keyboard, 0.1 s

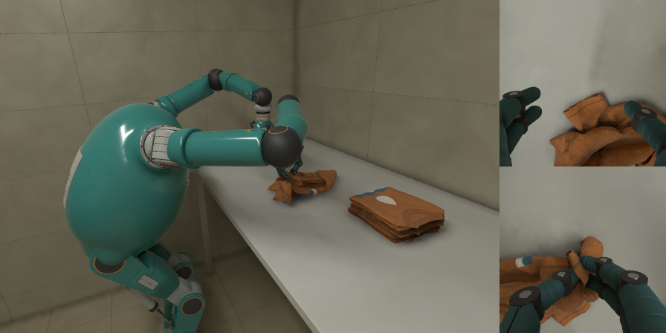R 114 378 923, 0 100 0, -92 0 -40, 0, tips 0 -9 147, 12 4 148, -12 7 147. L 41 371 1133, 0 100 1, 86 0 51, 92, tips 0 55 146, 12 -54 147, -12 -54 147. Base. Camera 490, -2 34 94, 100 5 0

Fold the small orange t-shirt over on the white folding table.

R> d1 r2 s6 L> d2 f3 s2
